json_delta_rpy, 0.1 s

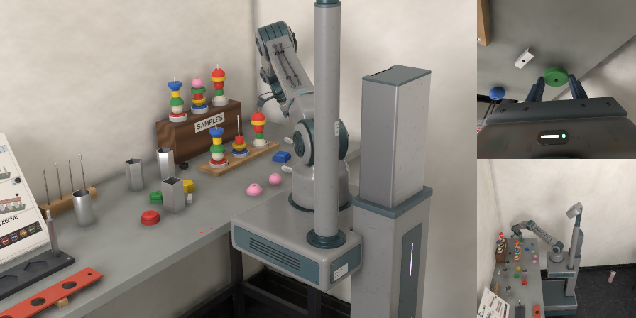R 498 -440 36, -33 -27 -90, 62 -78 1, 49. Base. Camera -842 1127 789, 67 -63 -39, -70 -71 -5

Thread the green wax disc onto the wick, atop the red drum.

{"arm": {"position": {"x": 0.7, "y": 1.3, "z": 21.3}, "grip": 0.35}}
